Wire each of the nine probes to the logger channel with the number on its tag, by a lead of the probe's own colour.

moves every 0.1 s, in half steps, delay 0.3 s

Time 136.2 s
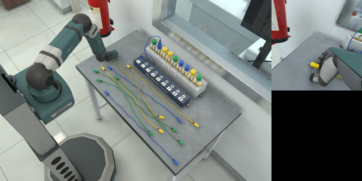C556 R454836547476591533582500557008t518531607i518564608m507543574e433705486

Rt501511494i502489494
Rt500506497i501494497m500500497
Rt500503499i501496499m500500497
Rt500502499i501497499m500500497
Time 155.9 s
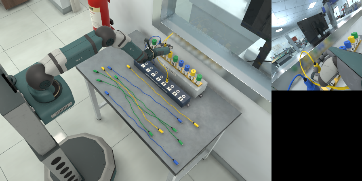C556 R548788532525533591596504472002t518535606i518559608m506545563e464702460

R500508500
R500508500t500505498
Rt500507497i501494497
Rt500508497i501493497
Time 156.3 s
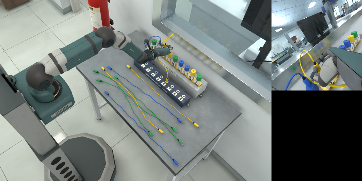C556 R548789532525533591596504473002t518535606i518559608m506545563e464703460

Rt500511495i502490495
Rt501517491i503484491m500500501
R500506500t502521487i504480486
R498512501i504479486
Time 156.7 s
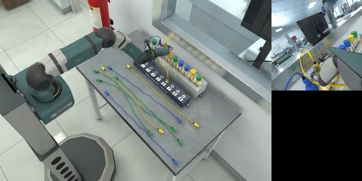C556 R548790532525533591596504473001t519536606i518559608m506545563e464704460

R497518499t502521487m500500499
R497522499
R496526500
R496528500499500503500
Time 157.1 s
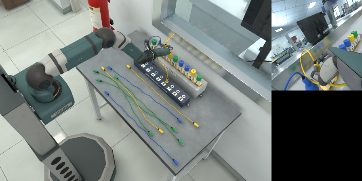C556 R548790532525533591596504473000t519537605i519559607m506545564e464705460

R495530498
R493528499
hold
hold
